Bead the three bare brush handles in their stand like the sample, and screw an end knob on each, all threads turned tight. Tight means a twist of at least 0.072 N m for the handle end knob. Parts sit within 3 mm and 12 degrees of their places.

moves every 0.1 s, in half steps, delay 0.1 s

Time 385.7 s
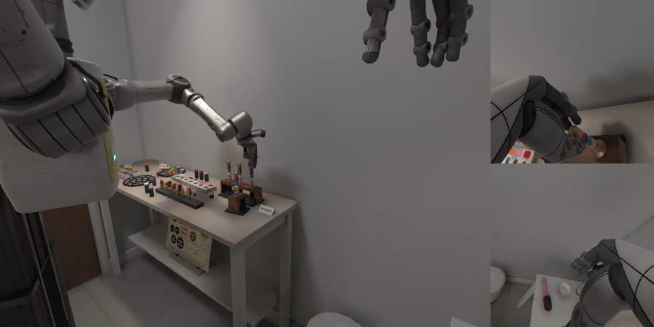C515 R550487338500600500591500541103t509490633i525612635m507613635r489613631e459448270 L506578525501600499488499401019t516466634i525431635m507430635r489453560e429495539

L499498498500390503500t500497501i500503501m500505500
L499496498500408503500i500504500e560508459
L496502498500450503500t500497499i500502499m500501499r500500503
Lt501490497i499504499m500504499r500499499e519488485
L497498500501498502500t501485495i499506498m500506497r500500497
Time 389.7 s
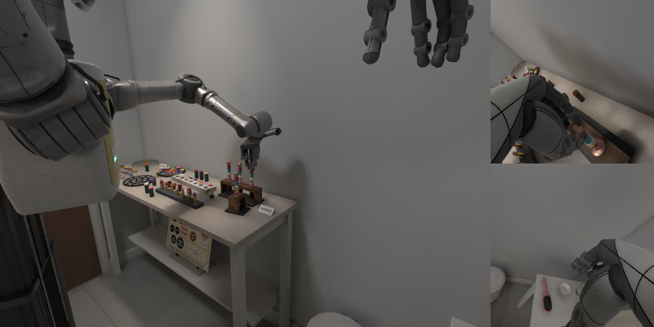C515 R550487338499600500591500541103t509490633i525612635m507613635r489613631e459448271 L506578525500600500533500406008t517460633i526436634m506436634r489456567e439493533

L494498502499610498500t501481493i498509497m500510496r500499497
L496498501499610498500t500483494i498508497m500509496r500499497
L496498501499610498500t500486495i499507498m500507497r500499497e411488535
L496498501498610497500t500488496i499506498
L497498502498610497500t499489496i499505498m500506497r500499498e423482521
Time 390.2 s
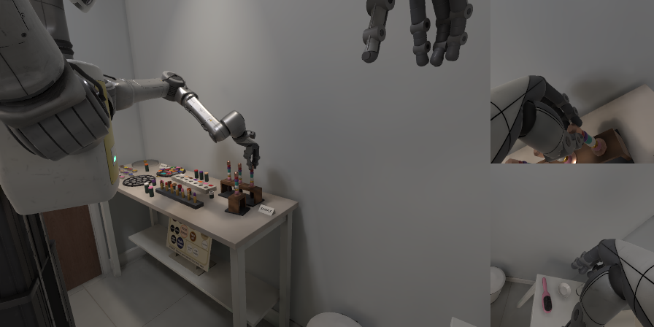C515 R550487338500600500591500541103t509490633i525612635m507613635r489613631e459447271 L506578525499600500438499422008t517460633i525436634m506436635r489455562e418490543

L495500504499610498500t499490497i499504499m500505498
L497498502497610500500t499491497r500499499e477456500
L500496503498592497500t499491497
L501494504496550495500t499491498
L500496503498516497500t498492498i499503499
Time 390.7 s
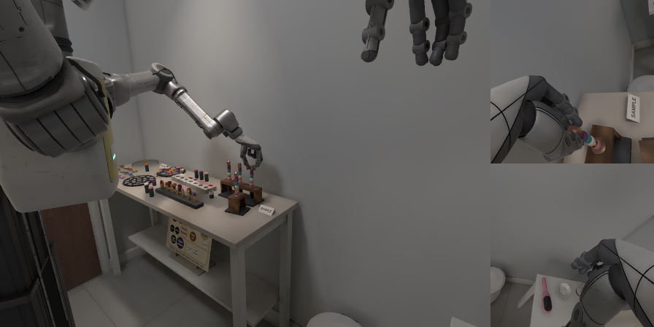C515 R550486338500600500591500541103t509490633i525612635m507613635r489613631e459447271 L505579525499600501400499507009t517461633i526436635m507436635r489454560e408481545

Lt498493498m500505498
Lt498495498i499502499m500503498
Lt498496499i500501500m500503499
Lt498497499r500500501
Lt498496499
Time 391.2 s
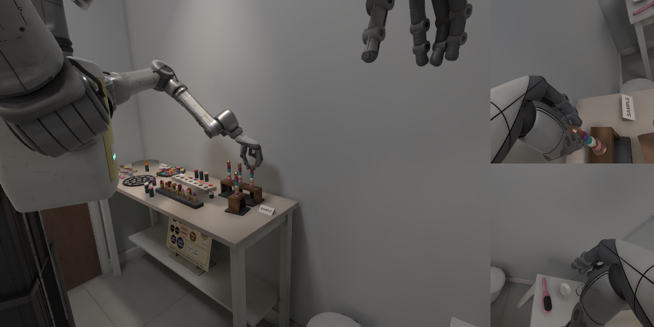C515 R550486338500600500591500541103t509490633i525612635m507613635r489613631e459447271 L506578526500600500401500514010t517461634i525435635m507435635r489454560e408480545

Lt499498499m500501499
L499498498500496500500t500500499i499500500m500500499r500500499
L498498497501462502500t500501500i500499500m500499500r500500499e489532508
L496498498501420502500m500499500
L497498500500396500500t500501500i500498499m500499500e509550506
L499498498500390497500t500502500i500497500m500498500
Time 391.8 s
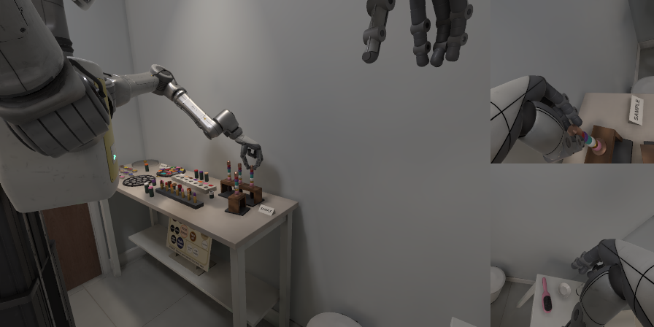C515 R550487338500600500591500541103t509490633i525612635m507613635r489613631e459447271 L506578525499600500401499486013t516463634i526434635m507434635r489454560e406486546

L500498497502390499500t499504500i500495500m500496500e572522483
L500498497501390502500t500503500i500497500m500497500
L500498497501390502500i500499500e599514465
Re506506501 L499500496501390502500i500502500
L499498498502390503500
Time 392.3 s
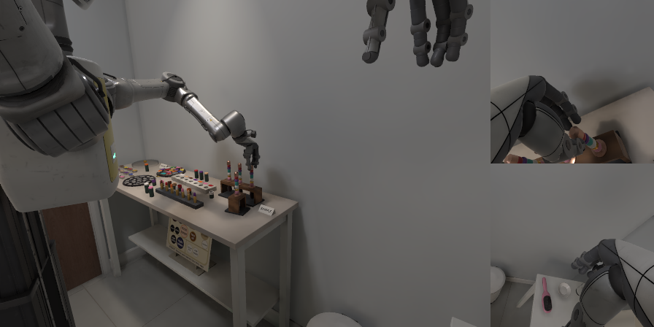C515 R550487338500600500591500541103t509490633i525612635m507613635r489613631e459446271 L506578525501600498460499409021t516467634i525430635m507430635r489454560e422492542

L499500498502390503500i500499500m500501500r500503510e589522452
L499498498502392503500t501497500i500502500m500504500r500503511
Re504498502 L499500498500394503500i500504500e570516454
L496500498500426503500t500497500i500504500m500504500e550500464
Li500501500m500501500
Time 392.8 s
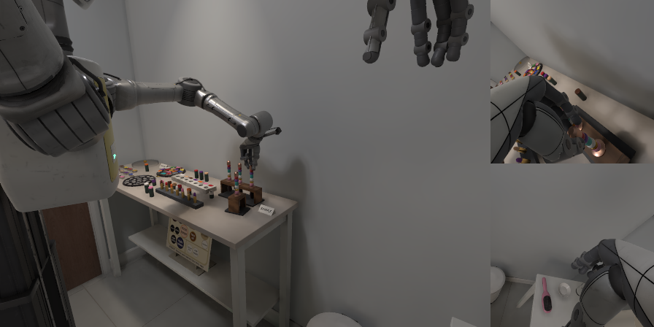C515 R550487338500600500591500541103t509490633i525612635m507613635r489613631e459447271 L506578525501600500555499416016t516465634i526433635m507433635r489457570e442497531

Lt501485495i499505498m500507497r500500498e513492490
L496498501500504500500t502478492i498509497m500510495r500500497
L497498500500536500500t501485495i499506498m500508497r500500497
L498498501500578500500t501485495i499507498m499509496r500500497
L496498501500602500500t501485494i499508497r500500497
